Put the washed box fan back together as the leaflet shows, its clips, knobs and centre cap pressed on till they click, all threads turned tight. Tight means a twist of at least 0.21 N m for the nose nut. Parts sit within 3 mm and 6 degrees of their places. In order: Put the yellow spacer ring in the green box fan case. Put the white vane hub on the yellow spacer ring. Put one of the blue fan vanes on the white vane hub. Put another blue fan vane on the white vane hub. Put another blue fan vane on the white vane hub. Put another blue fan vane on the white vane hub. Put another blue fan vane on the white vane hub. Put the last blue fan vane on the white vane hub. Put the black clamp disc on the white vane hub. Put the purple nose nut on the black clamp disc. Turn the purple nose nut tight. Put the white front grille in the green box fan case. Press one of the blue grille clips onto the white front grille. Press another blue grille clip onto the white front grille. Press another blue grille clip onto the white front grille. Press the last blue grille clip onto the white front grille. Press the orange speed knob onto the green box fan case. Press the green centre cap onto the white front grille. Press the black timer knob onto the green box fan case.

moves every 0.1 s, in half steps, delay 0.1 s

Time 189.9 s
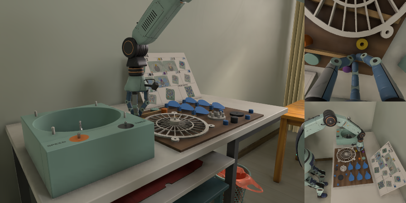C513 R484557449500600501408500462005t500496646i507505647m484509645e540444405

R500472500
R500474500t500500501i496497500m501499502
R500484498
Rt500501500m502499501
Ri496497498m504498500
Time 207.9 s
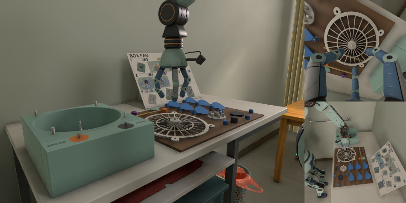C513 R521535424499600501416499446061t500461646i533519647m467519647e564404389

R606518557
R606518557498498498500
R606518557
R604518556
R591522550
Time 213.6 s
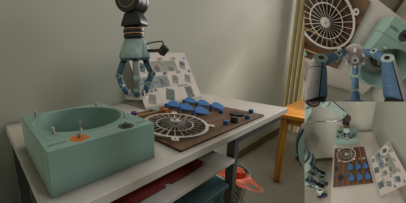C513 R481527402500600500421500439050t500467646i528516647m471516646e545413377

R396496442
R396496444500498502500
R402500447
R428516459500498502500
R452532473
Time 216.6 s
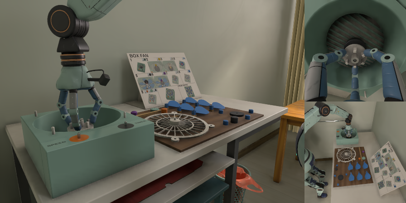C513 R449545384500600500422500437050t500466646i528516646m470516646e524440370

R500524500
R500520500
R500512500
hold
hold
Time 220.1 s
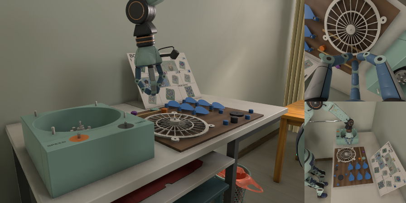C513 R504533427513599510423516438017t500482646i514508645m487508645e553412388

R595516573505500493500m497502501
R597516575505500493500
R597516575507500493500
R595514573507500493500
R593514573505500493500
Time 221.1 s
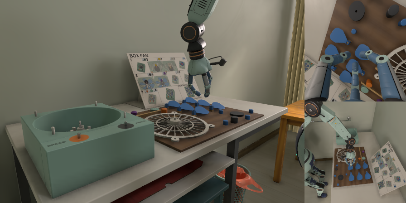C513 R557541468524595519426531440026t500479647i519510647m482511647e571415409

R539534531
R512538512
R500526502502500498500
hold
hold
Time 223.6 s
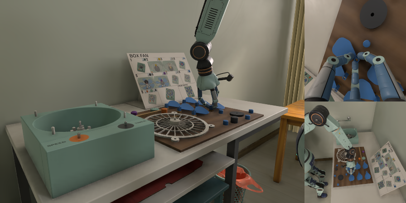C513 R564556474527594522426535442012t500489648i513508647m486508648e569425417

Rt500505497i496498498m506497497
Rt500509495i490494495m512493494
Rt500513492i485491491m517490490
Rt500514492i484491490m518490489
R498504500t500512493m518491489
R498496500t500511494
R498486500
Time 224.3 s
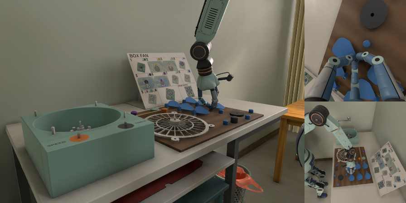C513 R564556474527594522426535442006t500493645i511505646m487506647e569425417

R498476500
R498472500
R498470500
R500472500
R500484500t500506497i489496495m513494493
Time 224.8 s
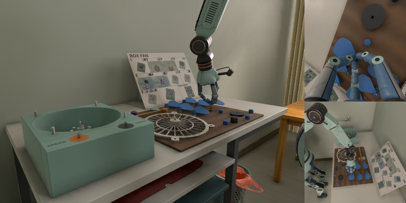C513 R564549474527594522426534442005t500494645i511505645m488506647e571420414

R500494500
hold
Ri488496494
R500498500
R500480500
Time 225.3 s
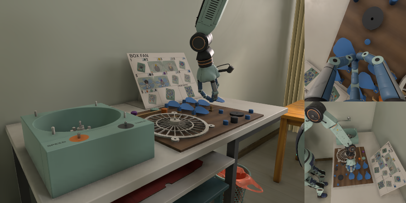C513 R564548474527594521426534442006t500493646i511505646m488506647e571419414

R496464497500498500500
R478462484500494500500
R455468468500488500500
R430474449498482502500
R414480436498478502500
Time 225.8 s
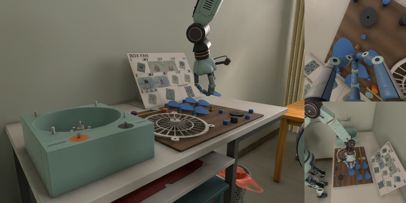C513 R554539467524594523432534435006t500493646i511505646m488506647e570412406

R406482431500476502500i487496493m515495492
R404482431499476504500m514495493
R404482431498476502500m515494492
R404482431500474502500t500508496i485495492m516493491
R404480431500474502500t500509495i483494491m518492490
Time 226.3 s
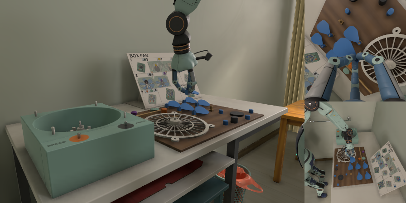C513 R527534448517594528448533421006t500493646i511505646m488506647e561409393

R404480431500474502500t500510495i483494490m519492489
R402482430500474502500
R404482433502476502500t500509495
R402482430502476502500
R404484431502476500500t500507496i485495492m517493491
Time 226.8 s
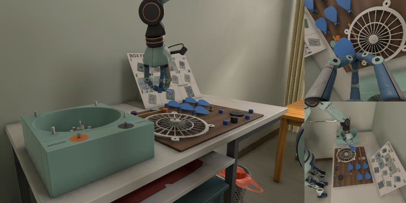C513 R501528428509594533468534411005t500494646i511506646m488506647e552409381

R402486430502474500500t500505497i487497493m515495492
R402490432502474500500t500506497
R400492430504474501500t500505497
R402494430504476501500
R400496430504476501500t500506496i485496492m516494491
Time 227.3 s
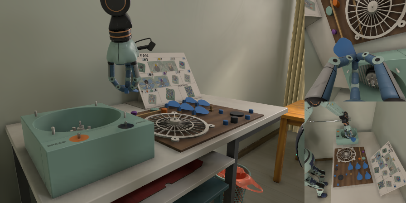C513 R473525409501593537490537408006t500494645i511506646m488507647e541415371

R404498433504476499500t500506497i486496493m516494492
R408500433506476499500
R415504439506478501500
R440522457504484501500
R469544478502490500500t500507497i484496492m518493490
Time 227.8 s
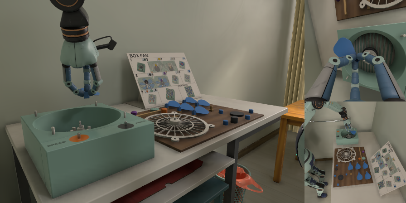C513 R450527392495591541510541409006t500494645i511506646m488507647e530427361

R487556494t500508496i483495491m519493489
R496558499t500504498i487497494m515494492
R500554500
R502546500i486496493
R502526500m516495492
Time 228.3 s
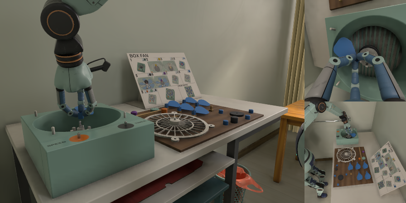C513 R449541391494591541511541410006t500494646i511506646m487507647e525435361

hold
hold
hold
R500506500502498502500
R500512500503498505500
R500514500
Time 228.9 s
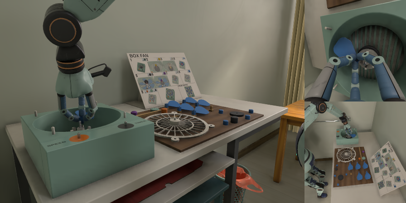C513 R449544391492591542511542410006t500494646i511506646m488507647e524436361

R500512502
R500506502
R500504500m517494491
Rm516495491
hold
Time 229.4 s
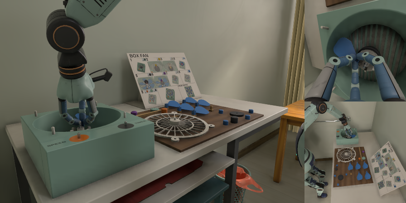C513 R449546391491590542511543410006t500493646i511506646m488507647e524437361

R500500500500498500500t500507497i483495491m519493490
R498502500500492500500t500514492i476491484m526489483
R498504500500488500500t500513492i478491486m523490485
R498504500500492500500t500504498i492497496m508496496
Rt500497500i501501500m499501500
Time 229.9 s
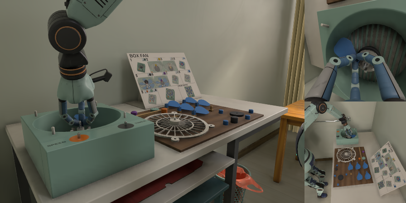C513 R448546391489590542516543411005t500495645i511506645m488507647e524436361

Rt500495500i503502500m497502500
Rt500494500i504503500m496503500
Rt500490501i507504501m495503500
Ri505503501m497502500
Ri501500501m501500500
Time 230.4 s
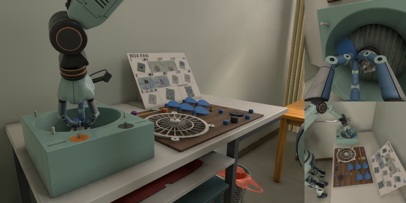C513 R448546391489590542517543411021t500485646i517510646m482510647e524436361

R500498500
R500490500t500499500
R500482500i499500500
R500480500
R498484500
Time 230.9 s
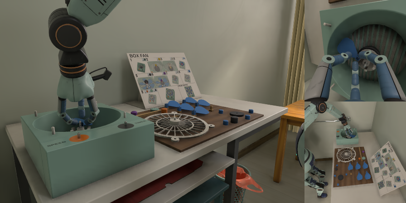C513 R448544391488590542517543411021t500481646i517509647m484509647e525434361

R486490500
R474498498
R480508499
R492514501
R500516500
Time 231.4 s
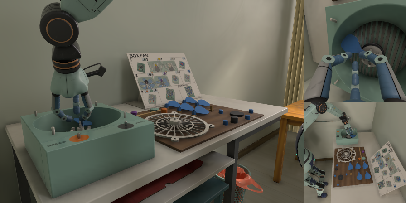C513 R444543391489590542517543411021t500481646i516509647m484509647e523438361

R500514500
R500508500
hold
hold
R500476500
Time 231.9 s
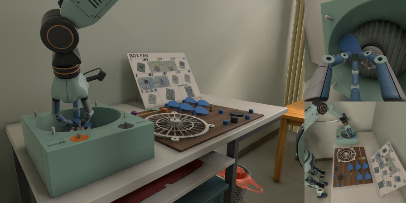C513 R444545391489590542517543411021t500481646i516509647m484509647e523439361

R502448502
R511424508498504500500
R528418517496508499500t500497500i503501500m498501500
R558448538494518501500
R586484557494528501500t500498500i502501500m498501500
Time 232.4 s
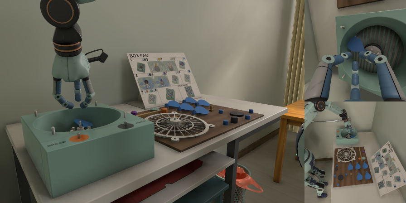C513 R449529394490591540512541410024t500480646i517510647m483510647e531426363

R596502565492532501500
R598504566492532501500
R597504563494532499500
R597506563494532499500
R597512563494532497500
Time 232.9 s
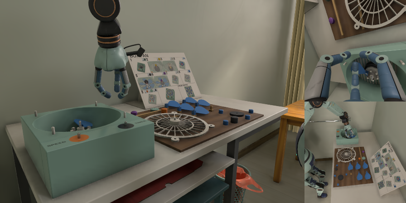C513 R475530411500593536484535408026t500479646i518510647m482511647e542415374

R596516565494532497500
R596518565496532497500
R597518563496532497500
R597520563498532498500
R595520563498532498500
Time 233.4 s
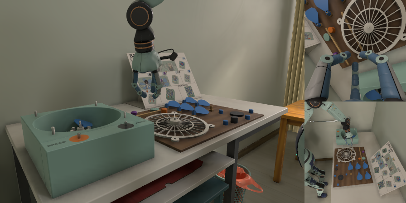C513 R502534429511595529458531415026t500479646i518510647m482511647e551412385

R595520563499532496500
R593520563501532496500
R597522563501532496500
R591522562501530496500
R582524555503528496500
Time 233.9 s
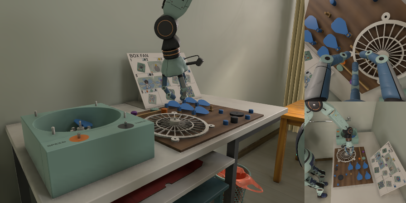C513 R529540447521595523435532431026t500479646i518510647m482511647e558414397

R564526543503522496500
R534534524
R513538508500504498500
R502524500
hold
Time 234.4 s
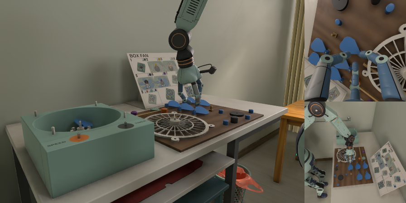C513 R541549455527594521427534441026t500479646i518510647m482511647e559419404

hold
hold
R498514500
R498528498
R498528498
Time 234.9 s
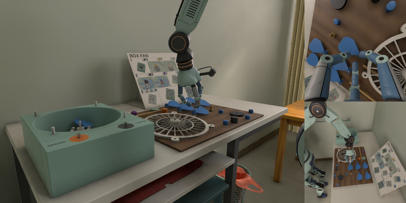C513 R541551454527594521427534441026t500479646i518510647m482511647e557421405

R500522498502500500500
R500520498
R500518500
hold
hold
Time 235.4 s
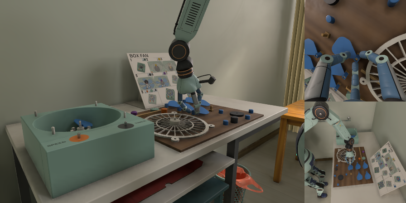C513 R540557454527594522427534441026t500479646i518510647m482511647e556424407

R500500500t500505500i495498500m505497500
hold
Rt500505500i495497500m505497500
Rt500505500i495497500m505497500
Rt500505500i495497500m505497500
